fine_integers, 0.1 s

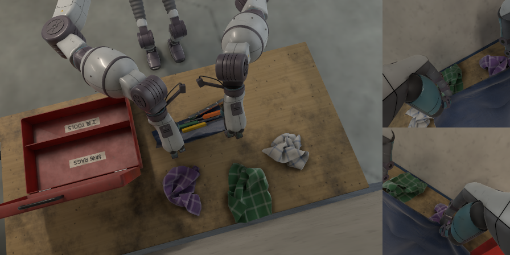R 1015 -113 1036, 0 5 -100, 100 -1 -1, 0, tips 23 50 152, 31 69 155, 6 62 151. L 1017 80 1040, 0 -5 -100, -100 1 0, 0, tips 22 -54 150, 30 -71 154, 5 -64 152. Base. Camera 1272 -104 2020, -29 6 -96, 30 95 -4
101540,-11266,103644,-22028,-21874,-465,0,2330,5026,15176,3078,6868,15462,598,6157,15111,101691,7963,104001,21883,-22073,522,0,2188,-5404,15031,3001,-7052,15441,532,-6440,15214,0,0,0

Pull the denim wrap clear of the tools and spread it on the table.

101540,-11266,105096,-22032,-21881,-449,0,2522,7660,14010,2899,4784,14545,660,5898,14926,101692,7964,105384,21889,-22089,511,0,2518,-7602,14026,2954,-5113,14610,603,-5916,14947,-5,1,0
